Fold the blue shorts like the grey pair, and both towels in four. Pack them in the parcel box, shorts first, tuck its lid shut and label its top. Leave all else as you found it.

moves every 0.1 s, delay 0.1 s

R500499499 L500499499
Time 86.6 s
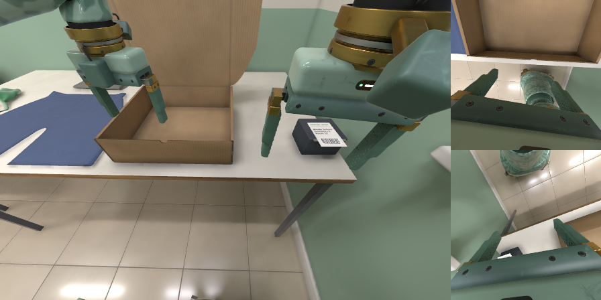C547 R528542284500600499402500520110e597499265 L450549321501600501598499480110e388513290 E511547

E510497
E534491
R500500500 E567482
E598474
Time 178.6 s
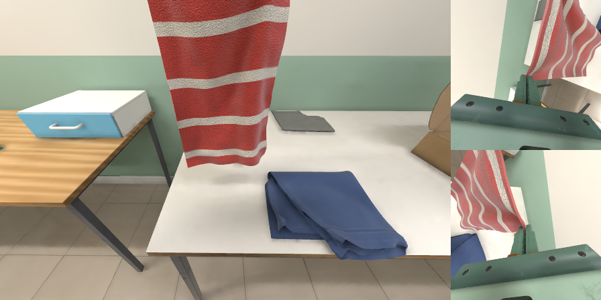C534 R520472331480557579499419558003e584485267 L469472331520557580500581442003e410493274 E500534

E500448
hold
hold
hold
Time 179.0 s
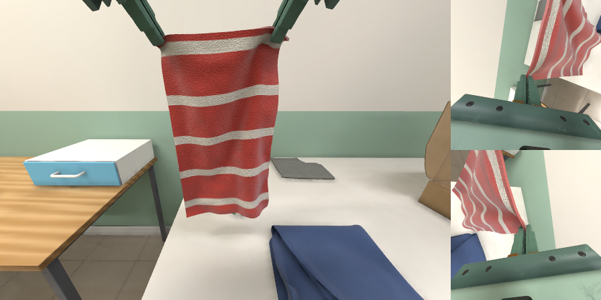C521 R520477330480557579499419558003e584490265 L469477330519557580500581442003e410498273 E500520

hold
hold
hold
hold
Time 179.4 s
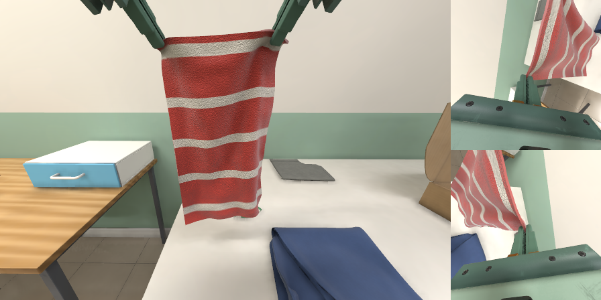C520 R520477330480557579499419558003e584490265 L469477330519557580500581442003e410498273 E500520

hold
hold
hold
hold
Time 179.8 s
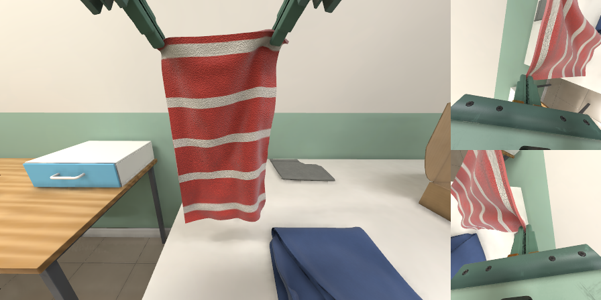C520 R520477330480557579499419558003e584490265 L469477330519557580500581442003e410498273 E500520

hold
hold
hold
hold
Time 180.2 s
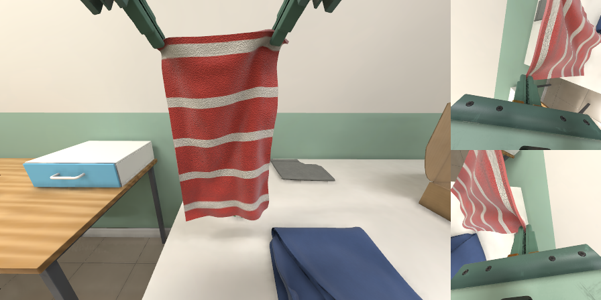C520 R520477330480557579499419558003e584490265 L469477330519557580500581442003e410498273 E500520

hold
hold
hold
hold
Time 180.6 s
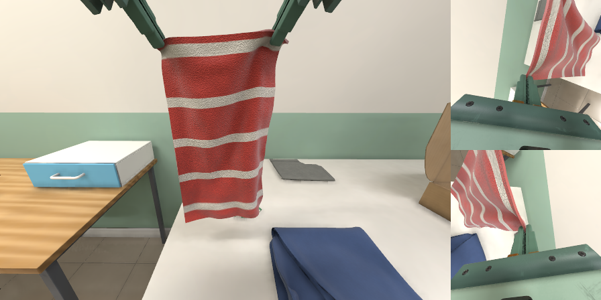C520 R520477330480557579499419558003e584490265 L469477330519557580500581442003e410498273 E500520

hold
hold
hold
hold
